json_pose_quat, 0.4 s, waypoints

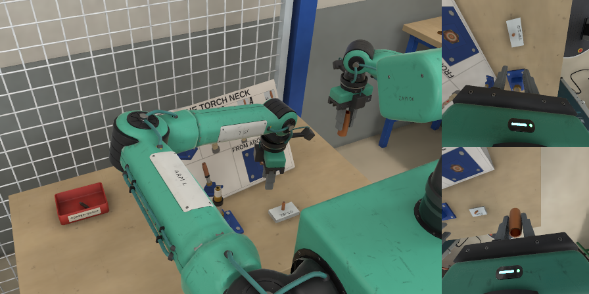R 601 -333 236, -1 -1 -100, 0 -100 1, 26. L 561 -65 158, 5 2 -100, -93 36 -4, 35. Base. Camera -156 415 938, 71 -34 -62, -43 -90 0
{"right": {"position": [0.601, -0.333, 0.236], "rotation": [0.003, 1.000, -0.001, -0.003], "gripper": 0.026}, "left": {"position": [0.561, -0.065, 0.158], "rotation": [0.027, -0.564, 0.826, -0.009], "gripper": 0.035}, "base": [0.000, 0.000, 0.000]}

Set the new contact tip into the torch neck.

{"right": {"rotation": [0.003, 1.000, -0.001, -0.002], "gripper": 0.001}, "left": {"position": [0.556, -0.128, 0.071], "rotation": [0.003, -0.546, 0.838, -0.002]}, "base": [0.000, 0.000, -0.001]}
